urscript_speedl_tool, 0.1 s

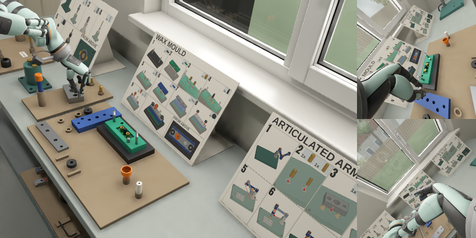R -304 326 782, -8 18 98, 92 40 1, 81, tips 13 -10 103, 18 89 104, 3 90 105. L -248 652 1009, 0 100 -1, -100 0 5, 1, tips 12 -27 105, 14 -45 106, 6 -37 57. Camera 827, 5 59 81, 100 -9 0

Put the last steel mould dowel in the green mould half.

speedl(in_tool([0.000, 0.000, 0.000, 0.00, 0.00, 0.00]), a=5) # right
rq_move(0) # right
set_thumb([0.000, 0.000, 0.000]) # right
set_index([0.000, 0.000, 0.000]) # right
set_middle([0.000, 0.000, 0.000]) # right
speedl(in_tool([-0.008, -0.208, -0.040, -0.02, -0.02, -0.49]), a=5) # left
rq_move(255) # left
set_thumb([0.000, 0.000, 0.000]) # left
set_index([0.000, 0.000, 0.000]) # left
set_middle([0.000, 0.000, 0.000]) # left
